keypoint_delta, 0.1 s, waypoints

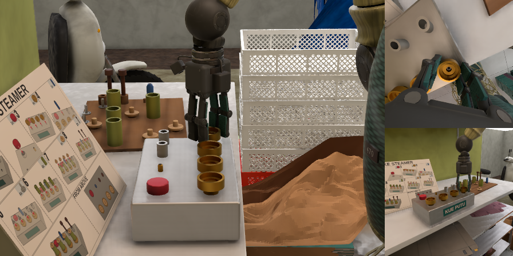R 25 470 1233, 0 100 -1, 74 0 67, 45. Camera 581, -1 35 94, 100 2 0

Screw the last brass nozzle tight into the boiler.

R501500498477501521523500483
